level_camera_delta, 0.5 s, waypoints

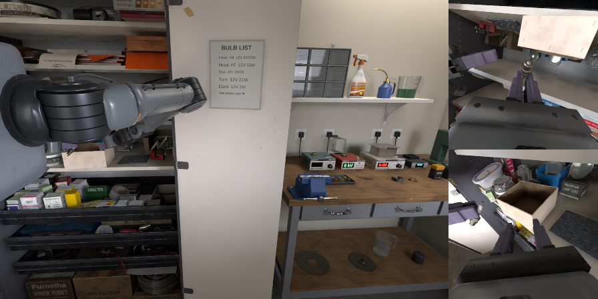R -546 302 996, -77 41 49, 55 2 84, 40. L -662 279 935, 30 20 93, -95 3 30, 10. Base. Camera 434, 0 30 95, 100 -1 0

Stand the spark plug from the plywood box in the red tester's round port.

R515478397507459522498 L545495424511580491490 B500500500
